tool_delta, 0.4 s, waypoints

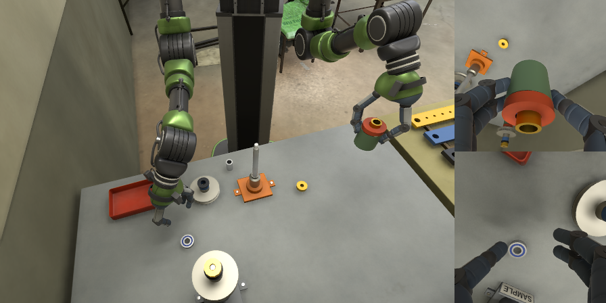R -181 687 335, 1 100 0, 61 -1 79, 55, tips 0 -36 145, 12 36 147, -12 35 147. L 318 494 435, -26 93 -28, 74 0 -68, 40, tips 0 29 145, 12 -29 146, -12 -28 146. Base. Camera 776, -4 78 62, 100 6 0

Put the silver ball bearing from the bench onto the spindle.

R450462496500501497501t500500500i500500500m500500500 L500500499500500500485t500466486i500530488m500528489 B500500500
